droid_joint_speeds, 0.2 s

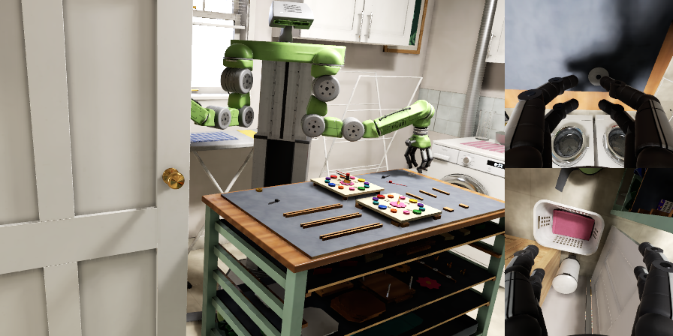R joints 20 -13 94 37 73 -163 -7, 477 -338 80, 0 0 -100, 49 87 0, 126, tips 18 -74 147, 18 74 147, -18 74 147, -18 -74 147. L joints 101 -13 88 41 53 -143 -1, -21 634 54, -8 8 -99, -70 -71 -1, 28, tips 18 22 147, 18 -22 147, -18 -22 146, -18 22 146. Torso joints 689. Base. Camera 1946 340 522, -94 -22 -27, -25 97 6

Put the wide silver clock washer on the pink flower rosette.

[0.00, 0.00, 0.00, 0.00, 0.00, 0.00, 0.00, 0.00, 0.000, 0.000, 0.000, 0.000, 0.000, 0.000, 0.000, 0.000, 0.000, 0.000, 0.000, 0.000, 0.16, 0.02, -0.09, 0.06, -0.04, 0.05, -0.20, 0.78, 0.000, 0.000, 0.000, 0.000, 0.000, 0.000, 0.000, 0.000, 0.000, 0.000, 0.000, 0.000, 0.000, 0.000, 0.000, 0.00]
